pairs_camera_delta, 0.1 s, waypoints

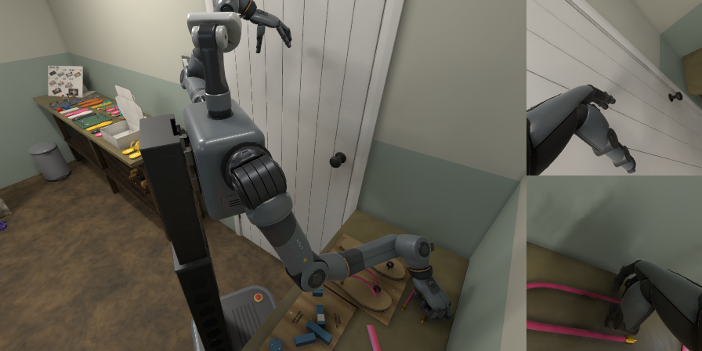R 515 420 835, 3 81 58, 45 51 -73, 10, tips 17 28 107, 26 65 109, 6 44 75, -13 41 67. L 38 -495 1018, 22 61 76, -98 16 15, 96, tips 17 13 122, 29 -106 123, 6 -107 125, -18 -107 121. Base. Camera 848, -3 -81 -58

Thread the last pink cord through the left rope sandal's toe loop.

R: position x=+2 y=+2 z=+1 rotation rx=-0.1 ry=+0.0 rz=-0.1 grip=+1 thumb thumb_x=+0 thumb_y=+0 thumb_z=+0 index index_x=+0 index_y=+0 index_z=+0 middle middle_x=+0 middle_y=+0 middle_z=+1 ring ring_x=+0 ring_y=+0 ring_z=+0 | L: position x=+0 y=+0 z=+0 | base forward=+0 left=+0 turn_left=+0.0
